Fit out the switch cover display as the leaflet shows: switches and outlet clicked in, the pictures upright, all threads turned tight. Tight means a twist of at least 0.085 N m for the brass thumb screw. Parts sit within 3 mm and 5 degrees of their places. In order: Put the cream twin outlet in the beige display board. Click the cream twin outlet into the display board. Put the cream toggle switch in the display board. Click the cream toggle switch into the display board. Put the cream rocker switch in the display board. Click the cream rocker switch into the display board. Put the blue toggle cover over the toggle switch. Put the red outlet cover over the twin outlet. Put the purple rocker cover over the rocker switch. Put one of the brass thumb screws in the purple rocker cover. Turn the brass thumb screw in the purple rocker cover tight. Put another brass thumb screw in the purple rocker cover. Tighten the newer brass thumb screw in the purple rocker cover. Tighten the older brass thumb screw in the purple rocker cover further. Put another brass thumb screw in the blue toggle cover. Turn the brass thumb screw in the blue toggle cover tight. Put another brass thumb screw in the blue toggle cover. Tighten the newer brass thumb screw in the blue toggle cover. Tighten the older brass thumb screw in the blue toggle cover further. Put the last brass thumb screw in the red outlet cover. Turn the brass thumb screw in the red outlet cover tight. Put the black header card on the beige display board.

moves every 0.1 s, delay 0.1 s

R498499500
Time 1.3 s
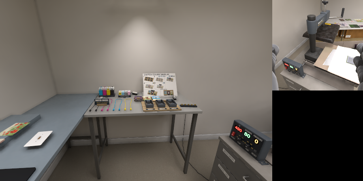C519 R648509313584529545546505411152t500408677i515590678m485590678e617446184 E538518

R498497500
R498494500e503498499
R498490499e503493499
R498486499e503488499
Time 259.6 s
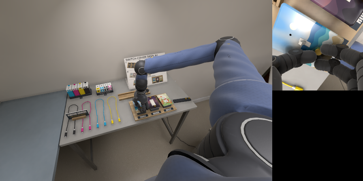C544 R506682387500600500562500422000t500486658i515514660m485505657e608562385 E468543

R500499497500488500500t500498500i500502500m500502500e500496500
R501499496500465500500t500497500i500504500m500504501
R502498497500454500500t500496500i500504500m500505501
R503498497501452500500
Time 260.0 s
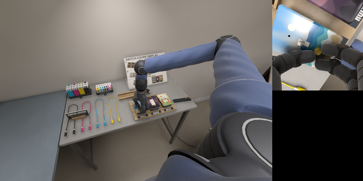C544 R506681387500600500571500430004t500484659i515516661m485506657e608561385 E468543

R503499498501453500500t500499500i500500499m500507501
R502499498500454500500m500507502e501496499
R502498498500454500500i500499500
R502498499501453500500
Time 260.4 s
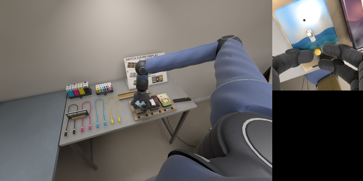C544 R508682386500600500600500493011t500482658i515518660m485513659e609560385 E468543

R503499500501453500500m500502501
R503498500500453500500e504497498
R503498501500454500500
R502498501501456500500t500504500i500496500m500497500
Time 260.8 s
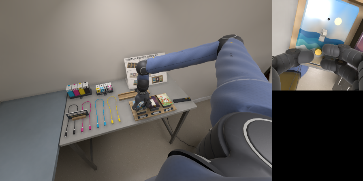C544 R509682386500600500580500559012t500482658i515517660m485516660e610559384 E468543

R501499500501471500500t500505500i500495500m500495500
Ri500495500m500495500
Rt500499500i500499500m500495500
R500499499500500499500i500500499m500495500
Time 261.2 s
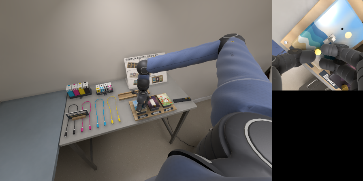C544 R510681387500600500548500588006t500485659i515515661m485514660e610559384 E468543

Rm500495500
R499499498500500500500t500503499i500497499m500499499
Rt500506497i500495498m500499498
R500498498500502500500t500508496i500493497m500498497
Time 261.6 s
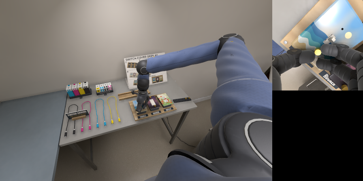C544 R510682387500600500548500588004t500485658i515514660m485508660e610559384 E468543

R499498498500518500500i500493497e500498500
R498498497500535500500i500492497m500497499
R497498497500544500500
R497498497500546500500t500507497
